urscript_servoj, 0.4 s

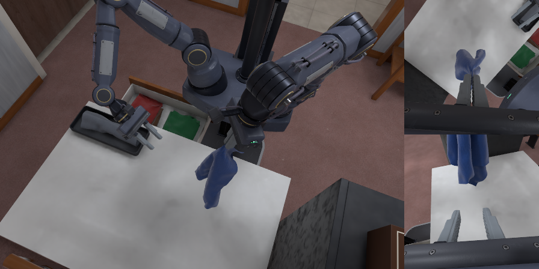R joints 61 33 48 107 14 52 -108, 437 -204 1047, 15 80 -57, 98 -18 0, 37. L joints -34 24 -4 64 -10 91 -27, 475 48 1301, 12 -18 -98, -83 -56 0, 3. Torso joints 590. Base. Camera 809 70 1940, -45 -13 -88, -36 93 5
servoj([1.0616, 0.5835, 0.8317, 1.8658, 0.2508, 0.9046, -1.8911]) # right
rq_move(170) # right
servoj([-0.5889, 0.4274, -0.0671, 1.1125, -0.1763, 1.5825, -0.4719]) # left
rq_move(249) # left
set_torso([0.590])
set_base([0.000, 0.000, 0.0000])

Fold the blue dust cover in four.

servoj([1.0568, 0.6001, 0.8289, 1.8619, 0.2473, 0.9058, -1.8962]) # right
servoj([-0.5780, 0.4336, -0.0496, 1.1006, -0.1813, 1.6083, -0.5637]) # left
rq_move(244) # left
set_base([0.000, 0.000, 0.0001])
